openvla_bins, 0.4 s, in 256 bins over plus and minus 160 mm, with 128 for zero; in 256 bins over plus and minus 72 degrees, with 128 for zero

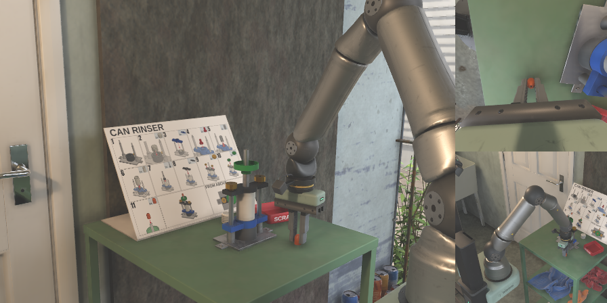R 169 206 1128, -1 98 21, -81 -13 57, 15. Camera 450, 1 -98 -20

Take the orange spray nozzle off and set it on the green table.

128 128 128 128 128 128 127
